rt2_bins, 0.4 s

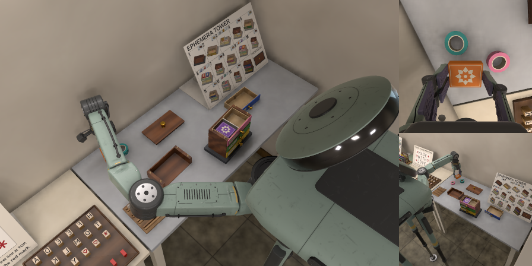R 813 173 876, 1 1 -100, -95 32 -1, 61. Base. Camera 56 503 2005, 39 -44 -81, -74 -67 0

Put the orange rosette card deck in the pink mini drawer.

0 87 70 152 128 127 142 135 128 128 128
